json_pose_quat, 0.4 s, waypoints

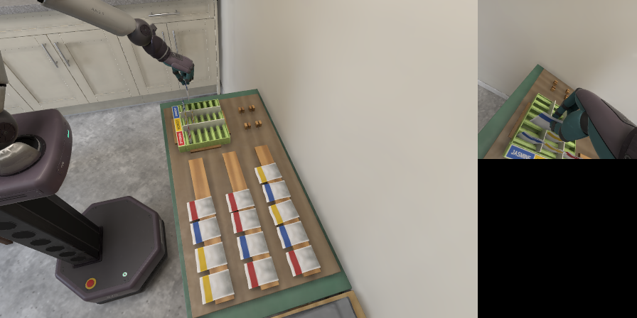R 547 286 197, 0 -1 -100, 100 -8 0, 0, tips 16 38 123, 17 53 125, 6 46 63, -10 43 56, -22 42 51. Base. Camera 519 -515 808, 18 54 -82, 96 -26 3
{"arm": {"position": [0.547, 0.286, 0.197], "rotation": [0.001, 0.734, 0.679, -0.004], "gripper": 0.000, "thumb": [0.016, 0.038, 0.123], "index": [0.017, 0.053, 0.125], "middle": [0.006, 0.046, 0.063], "ring": [-0.010, 0.043, 0.056], "little": [-0.022, 0.042, 0.051]}, "base": [0.000, 0.000, 0.000]}

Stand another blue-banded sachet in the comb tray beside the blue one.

{"arm": {"position": [0.545, 0.285, 0.100], "rotation": [0.014, 0.747, 0.665, 0.007], "thumb": [0.017, 0.047, 0.120], "index": [0.018, 0.043, 0.122], "middle": [0.006, 0.045, 0.063], "little": [-0.021, 0.041, 0.051]}}
